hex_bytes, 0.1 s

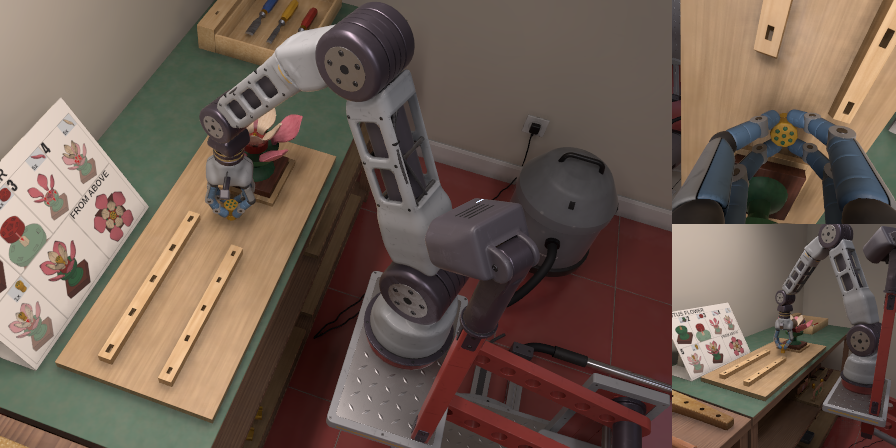R -123 1077 900, 0 100 0, -100 0 -1, 7, tips 18 -12 146, 18 11 146, -18 11 146, -18 -10 147. Base. Camera 1147, 7 78 62, 100 -9 0

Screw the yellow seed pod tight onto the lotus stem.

80080171B800800800FEF800800800800800800800800800800800800800800800
